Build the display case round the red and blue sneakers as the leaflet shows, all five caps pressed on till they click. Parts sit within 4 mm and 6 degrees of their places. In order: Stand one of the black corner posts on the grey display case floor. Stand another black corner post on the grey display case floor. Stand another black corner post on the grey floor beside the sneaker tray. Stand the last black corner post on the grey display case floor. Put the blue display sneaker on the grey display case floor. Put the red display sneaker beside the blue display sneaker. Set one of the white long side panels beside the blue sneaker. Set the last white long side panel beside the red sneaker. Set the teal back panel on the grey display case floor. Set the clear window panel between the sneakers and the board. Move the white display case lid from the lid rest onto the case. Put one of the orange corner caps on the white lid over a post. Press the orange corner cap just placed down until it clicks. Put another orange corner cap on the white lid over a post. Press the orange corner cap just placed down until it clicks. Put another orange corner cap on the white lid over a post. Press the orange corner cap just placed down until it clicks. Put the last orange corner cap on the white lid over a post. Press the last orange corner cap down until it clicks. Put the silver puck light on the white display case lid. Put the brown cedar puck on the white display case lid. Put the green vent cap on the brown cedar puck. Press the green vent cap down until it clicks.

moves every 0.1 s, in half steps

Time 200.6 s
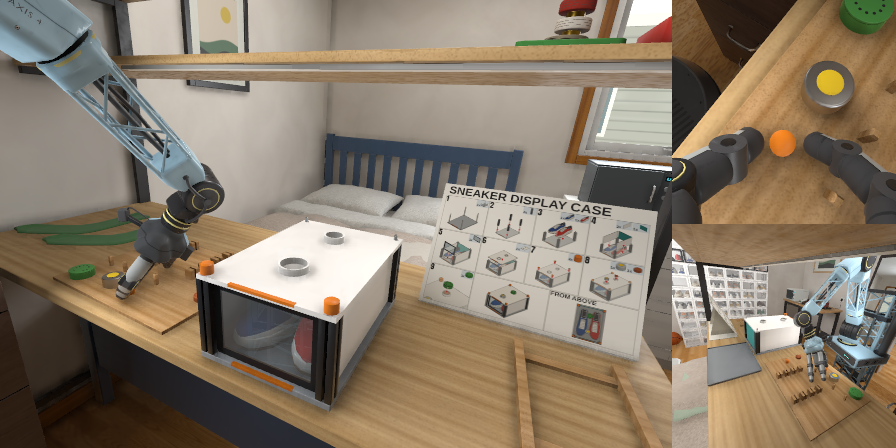C518 R391591423442581497493499600030t500472676i530623659m500526678r470622659e392458348

Rt500515501m500492501
Rt500515500m500491499
Rt500514498m500487498
Rt500511496m500487497
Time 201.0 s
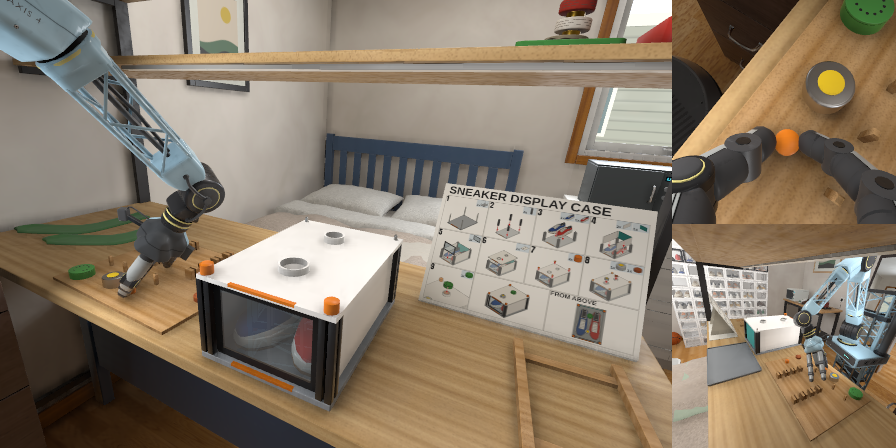C518 R391591422442581497493499600017t500482678i530623659m500522681r470622659e392458348

Rt500508494
Rt500501494
Rt500496495
Rt500495495
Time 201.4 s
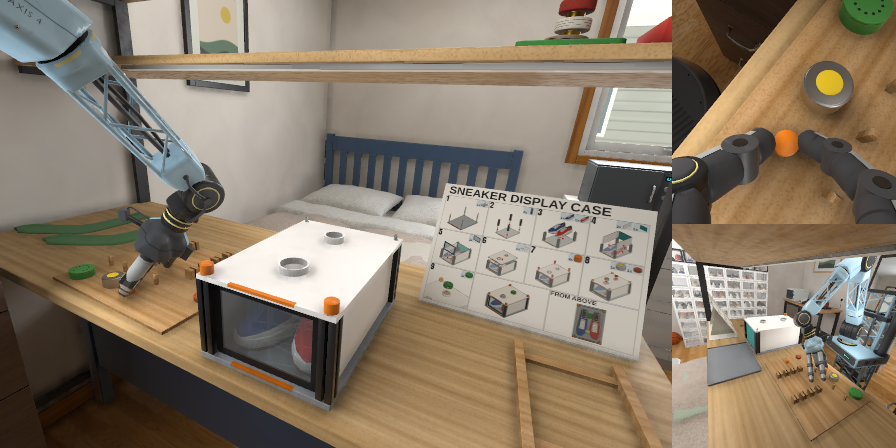C518 R391591423442581497493499600017t500480675i530623659m500520680r470622659e392458348

Rt500496496
Rt500500499
Rt500505502
R500488500
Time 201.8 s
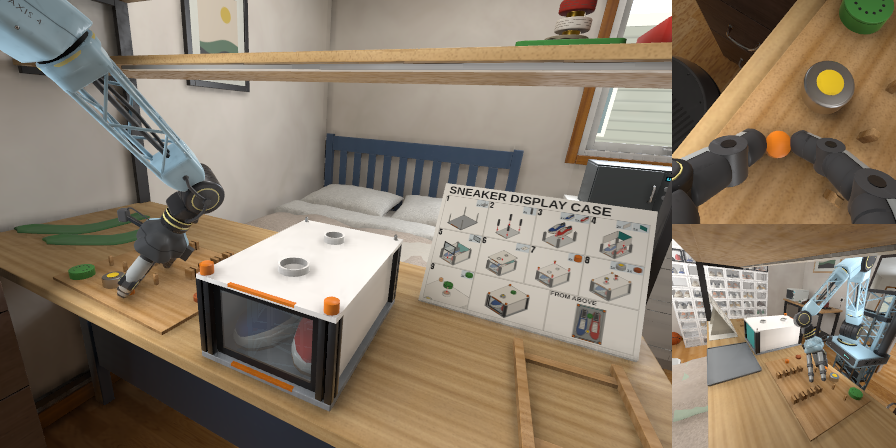C518 R391592423442581497493499600018t500474673i530623659m500515679r470622659e392458348

R500464500500502500500
R506436499500510503500
R513416499499522504500
R523410499499532504500
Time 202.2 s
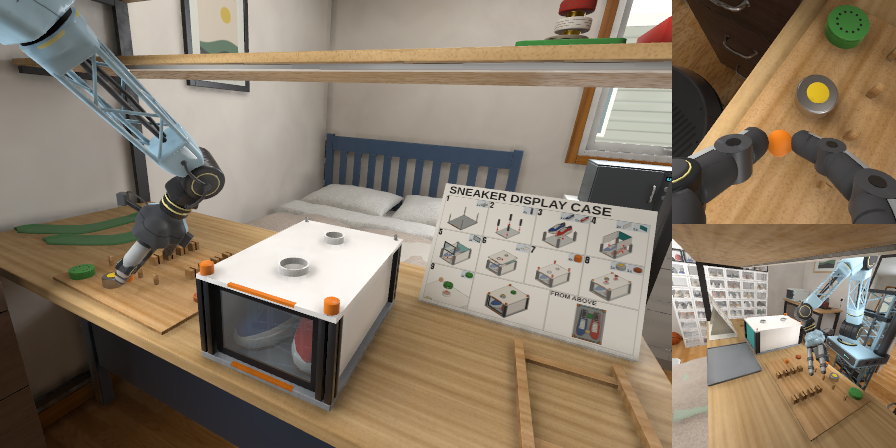C518 R392580423441581501501499600017t500475676i530623659m500516679r470622659e391455340

R528412498499536504500
R534420497498538506500
R542430500498538506500
R552438500499538504500
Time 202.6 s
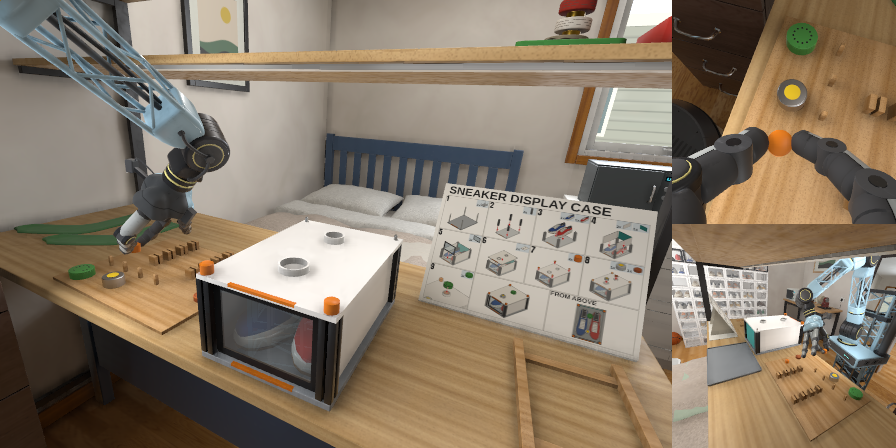C518 R398566423440579515524500597017t500475676i530623659m500516679r470622659e388450326

R559444500500538503500
R570450501500538503500
R582460501500538503500
R593468504499538502500
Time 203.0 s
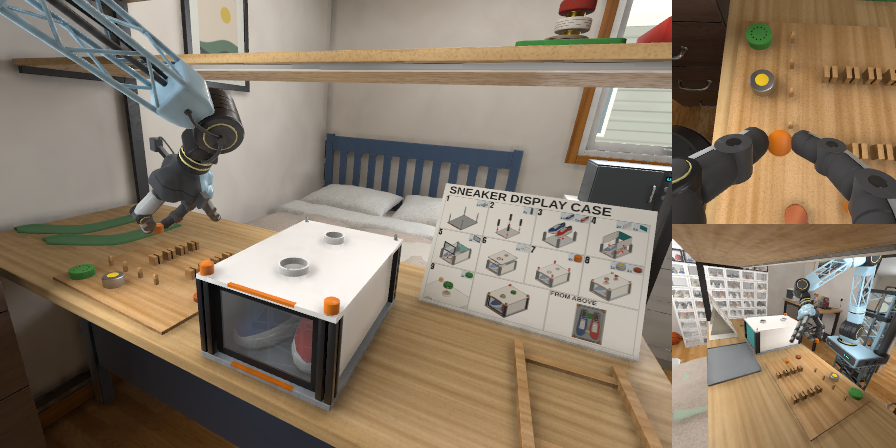C518 R411554423445578530549501587017t500475676i530623659m500516679r470622659e388449318

R599474506498538499500
R604478512500538497500
R609484515500538497500
R609486523500538497500
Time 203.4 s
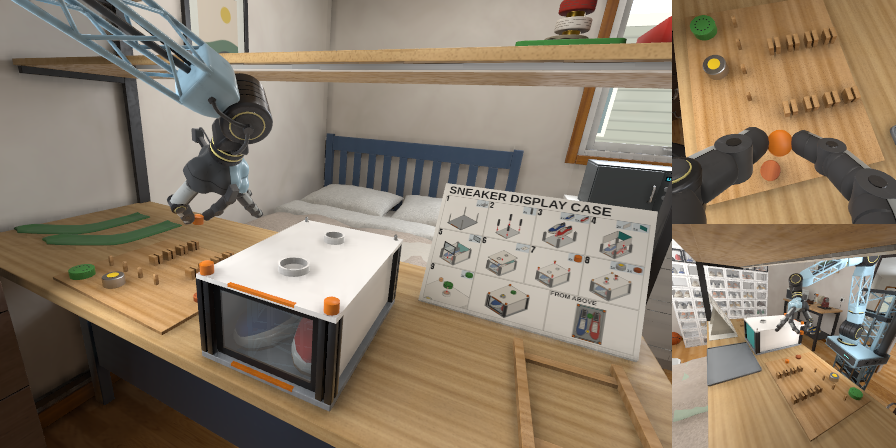C518 R434549425457578545573501569017t500475676i530623659m500516679r470622659e390449318

R607488529500540497500
R604486534500540497500
R603488538498538496500
R601488544498538496500
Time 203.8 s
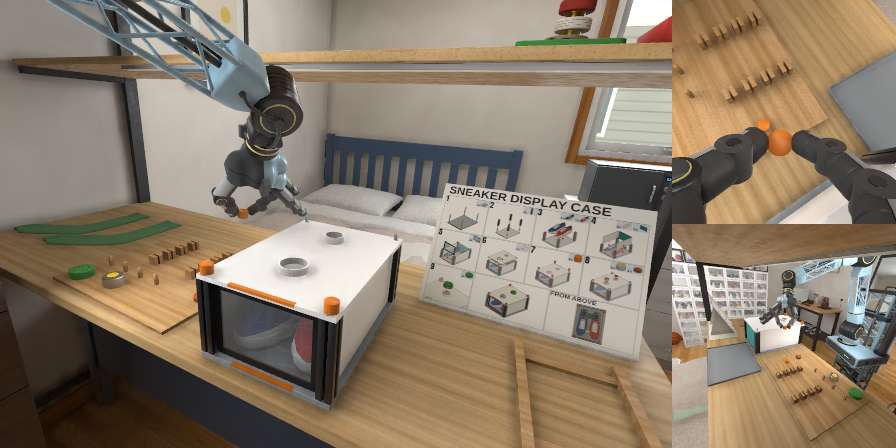C518 R454546430469579553587501549017t500475676i530623659m500516679r470622659e394450323

R598488549498540496500
R594488551500540497500e513514544
R591492554499538494500
R580500554499534494500
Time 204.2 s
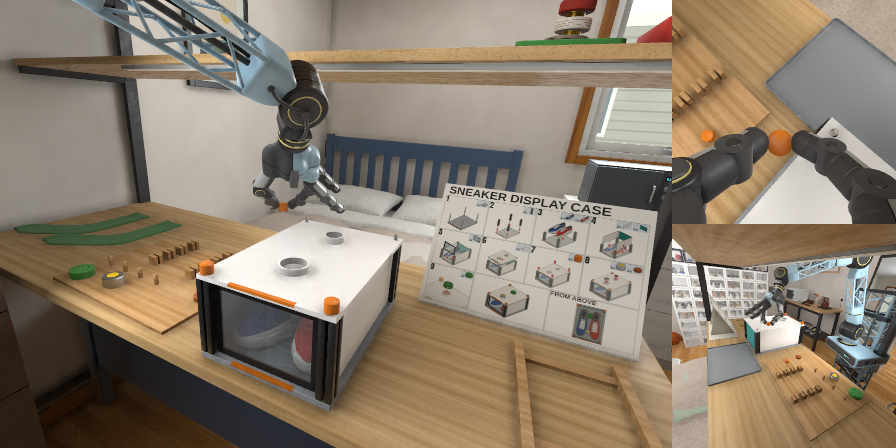C518 R476544441488581558598500521017t500475676i530623659m500516679r470622659e398453333

R565510546500530497500
R545520529500522497500
R521526515
R502520504
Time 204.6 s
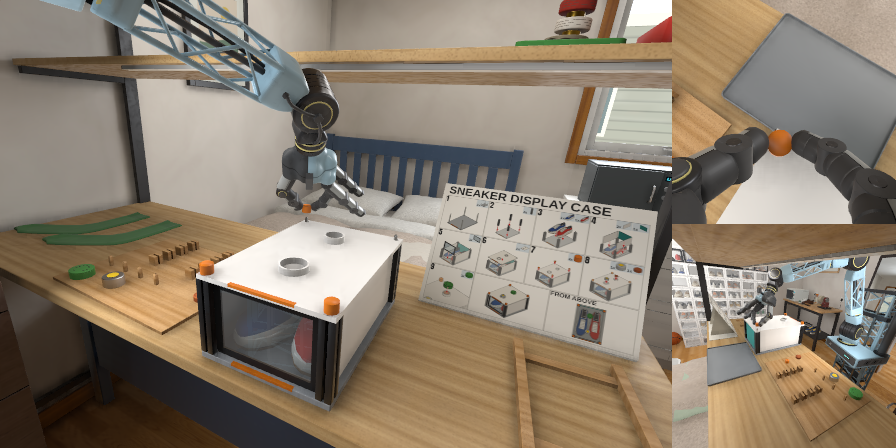C518 R487546447497582558600499506017t500475676i530623659m500516679r470622659e401456340

R497512500
hold
hold
hold
R500504500
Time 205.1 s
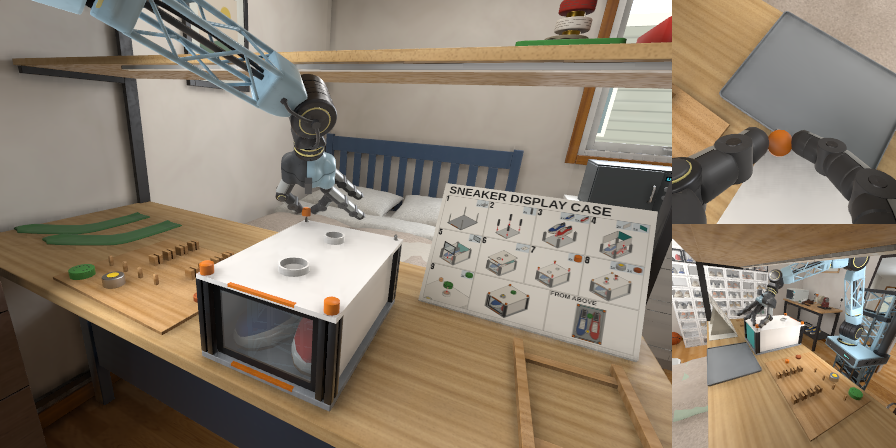C518 R487549448498581558600498506017t500475676i530623659m500516679r470622659e401456340

R501508498
R501512498
R501512498
R500514500
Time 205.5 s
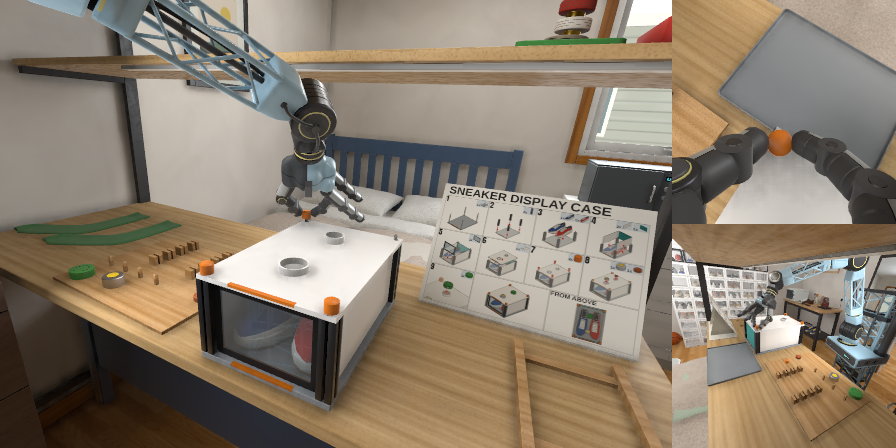C518 R487551447498581558600498506017t500475676i530623659m500516679r470622659e402456340

R500514500
R500510500
hold
hold
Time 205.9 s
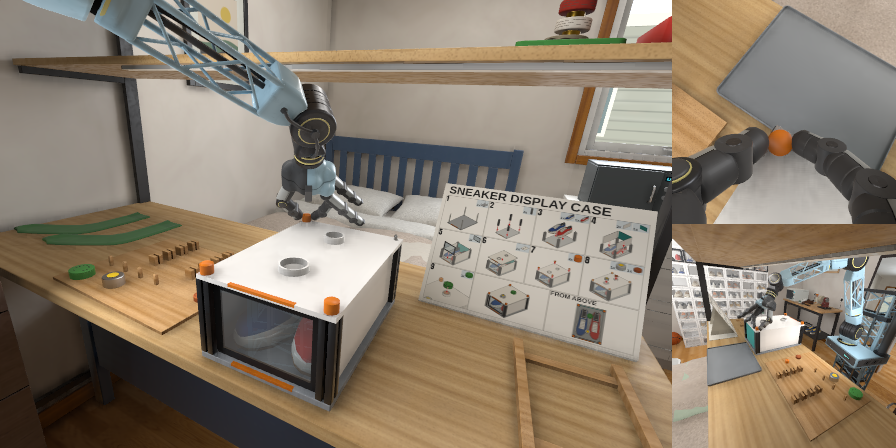C518 R487552447498581558600498506017t500475676i530623659m500516679r470622659e402457341

Rt500492500i500502498m500510500r500502499
Rt500487500m500508499
Rt500483499
Rt500493500m500509500
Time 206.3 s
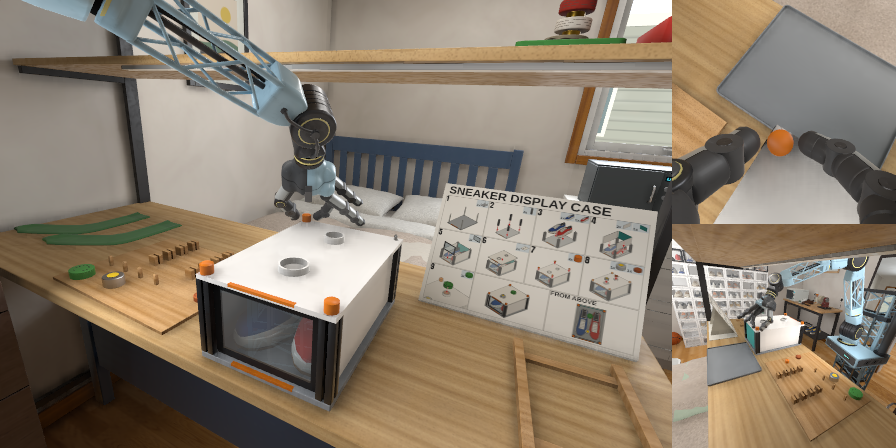C518 R487553447498581558600498506034t500465676i530622659m500523679r470623658e402457341

Rt500502500m500506500
Rt500507500m500504500
hold
hold
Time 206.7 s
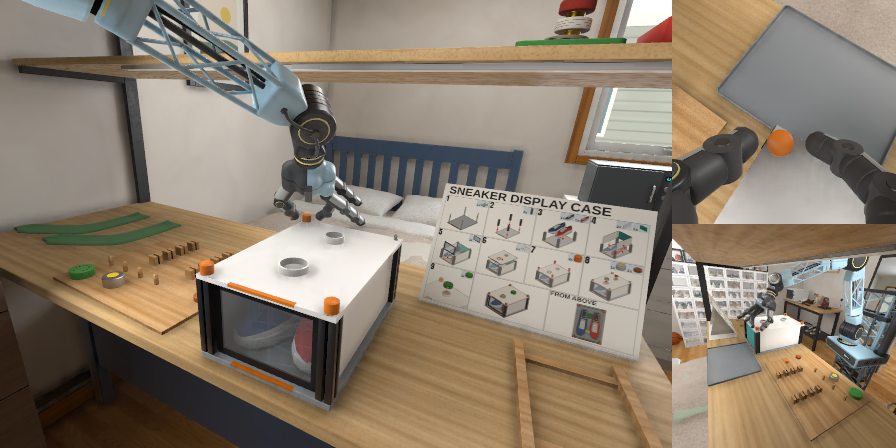C518 R487553447498581558600498506038t500467676i530622659m500528679r470623658e402457341

hold
hold
R500488500t500501500
R500476500
R501472498
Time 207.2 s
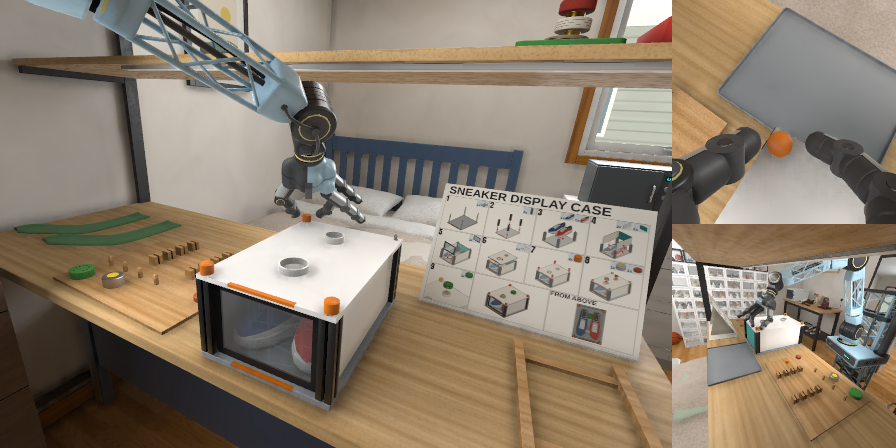C518 R487550448498581558600498506036t500469676i530622659m500528679r470623658e402456340

R503480500
R518490503
R535496505
R538506505
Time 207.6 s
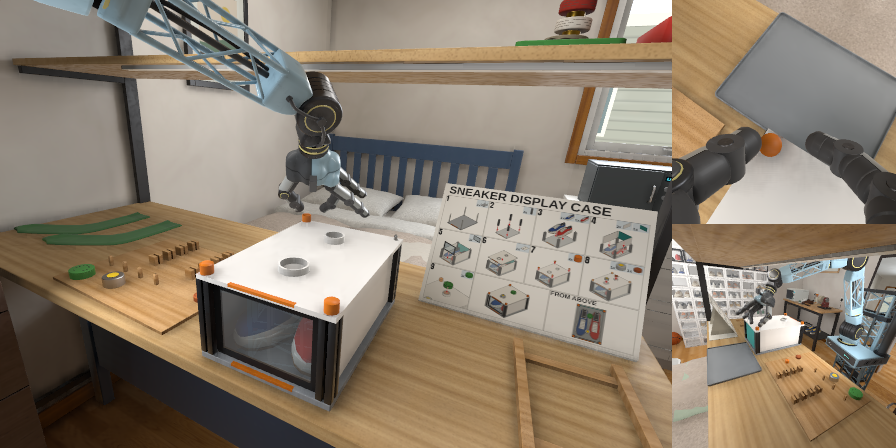C518 R490547448498581558600498506036t500469676i530622659m500528679r470624658e403457341

R527514504
R514520505
R509530504t500502500
R504538505t500507499
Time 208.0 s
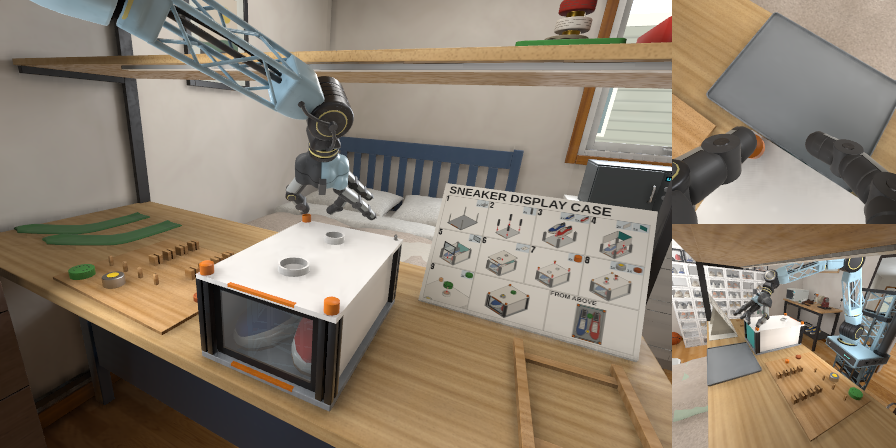C518 R493549449497581559600499507040t500465676i530622659m500528679r470624658e406459344

R503542507t500511499
R505542506t500515498
Rt500517499
R508536506t500518499
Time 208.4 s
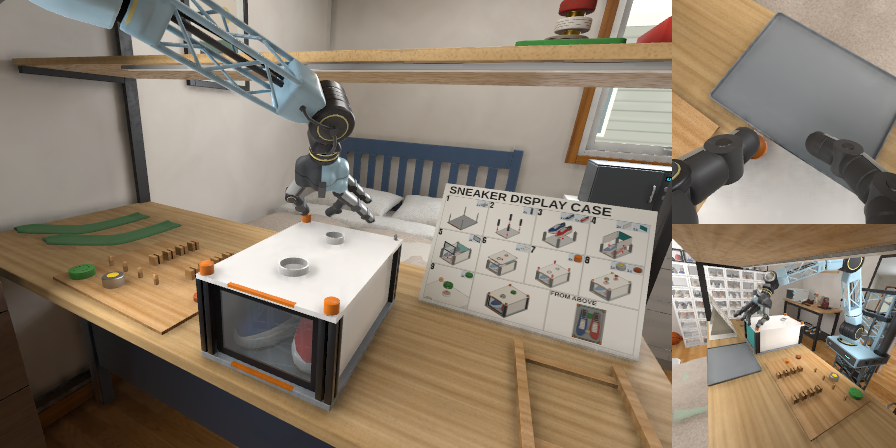C518 R492550449495581559600501507037t500468676i530622659m500528679r470624658e407459344

R508532506t500518499
R511520505499502492500t500518498
R512506504t500516497
R504494501t500514496
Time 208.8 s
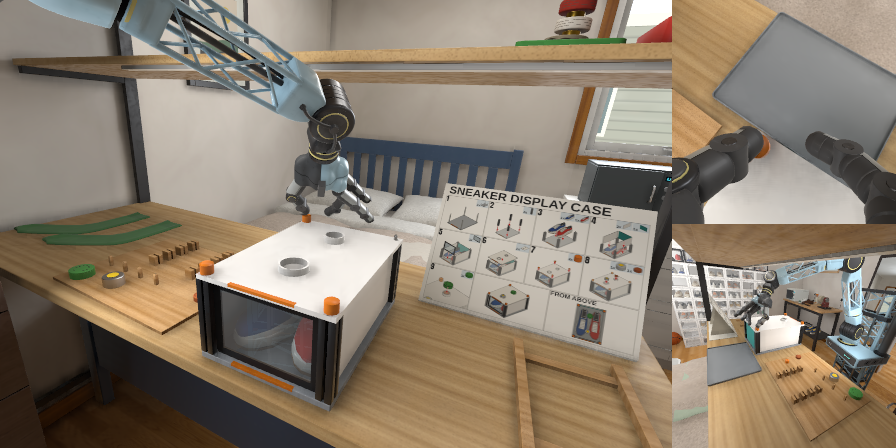C518 R492550448495581559600502507035t500470678i530622659m500528679r470624658e407459344

R496484499t500513494
R487484498t500512493
R482488495t500507492
R481498499t500494500
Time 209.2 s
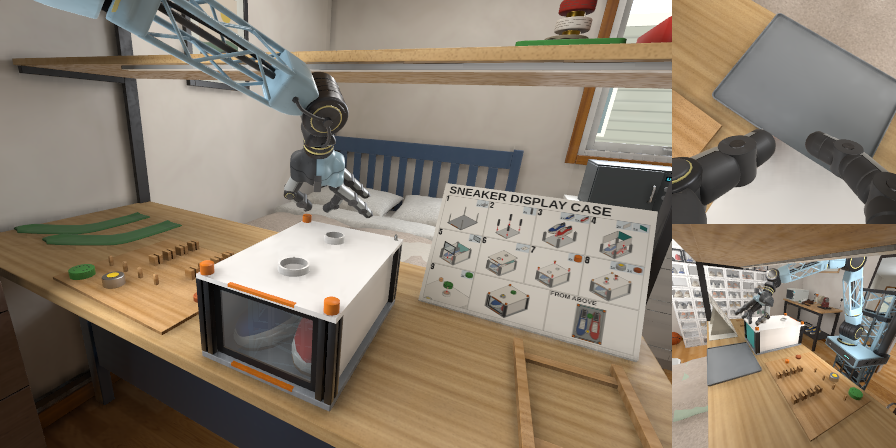C518 R491547448497581558600499506024t500481672i530622659m500528679r470624658e404457341

Rt500489503
R497502500t500490505
hold
hold
